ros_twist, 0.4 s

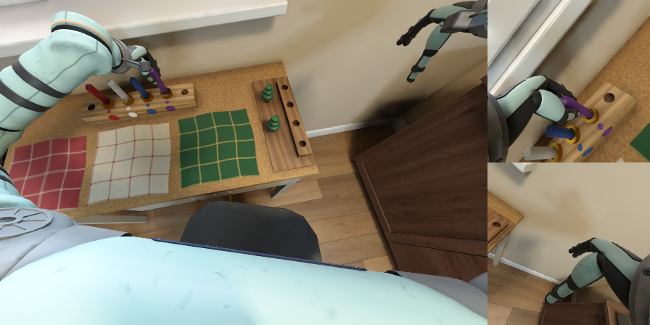R 519 -280 984, 0 0 -100, 100 0 0, 81, tips 13 -10 103, 18 89 104, 3 90 105. L 516 318 878, 4 -4 -100, -98 -17 -3, 11, tips 13 -27 105, 19 -52 106, 3 -49 105. Base. Head 7 59. Camera 166 9 1260, 31 6 -95, 12 -99 -3

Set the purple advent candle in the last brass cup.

right_twist: {linear: {x: 0.000, y: 0.000, z: 0.000}, angular: {x: 0.00, y: 0.00, z: 0.00}}
right_gripper: {position: 0.081}
right_thumb: {thumb_x: 0.000, thumb_y: 0.000, thumb_z: 0.000}
right_index: {index_x: 0.000, index_y: 0.000, index_z: 0.000}
right_middle: {middle_x: 0.000, middle_y: 0.000, middle_z: 0.000}
left_twist: {linear: {x: 0.000, y: 0.000, z: -0.023}, angular: {x: 0.00, y: 0.00, z: 0.00}}
left_gripper: {position: 0.000}
left_thumb: {thumb_x: 0.000, thumb_y: 0.000, thumb_z: 0.000}
left_index: {index_x: 0.000, index_y: 0.000, index_z: 0.000}
left_middle: {middle_x: 0.000, middle_y: 0.000, middle_z: 0.000}
cmd_vel: {linear: {x: 0.000, y: 0.000}, angular: {z: 0.000}}
head: {pan: 0.00, tilt: 0.00}
